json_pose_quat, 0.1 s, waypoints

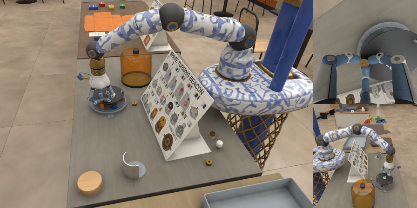R 655 -65 63, -1 1 -100, -82 -58 0, 18, tips 0 -19 132, 14 8 132, -12 10 132. Base. Camera 635 848 722, -20 -77 -60, -97 23 4
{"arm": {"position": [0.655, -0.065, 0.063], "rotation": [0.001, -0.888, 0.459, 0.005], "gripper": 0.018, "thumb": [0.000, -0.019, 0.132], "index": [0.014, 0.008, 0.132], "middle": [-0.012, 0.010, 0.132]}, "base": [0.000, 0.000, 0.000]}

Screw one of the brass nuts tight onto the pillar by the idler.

{"arm": {"position": [0.656, -0.066, 0.062], "rotation": [0.001, -0.888, 0.460, 0.005], "gripper": 0.022, "thumb": [0.000, -0.021, 0.132], "index": [0.016, 0.009, 0.132], "middle": [-0.014, 0.011, 0.132]}, "base": [0.000, 0.000, 0.001]}
